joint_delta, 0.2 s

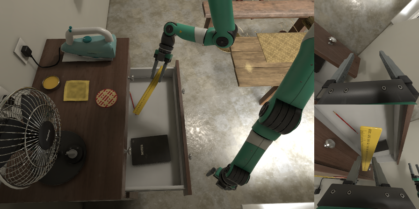R joints 75 -34 118 -139 84 89, 178 -252 266, 64 14 -76, -21 98 1, 33. L joints 9 43 5 0 -48 -9, 378 262 154, 0 0 -100, 0 100 0, 80. Torso joints 429. Base. Camera 619 103 1081, -36 -28 -89, -63 78 1

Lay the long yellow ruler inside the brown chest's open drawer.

R550541290514392364490 L500500500500500500500 B500500500
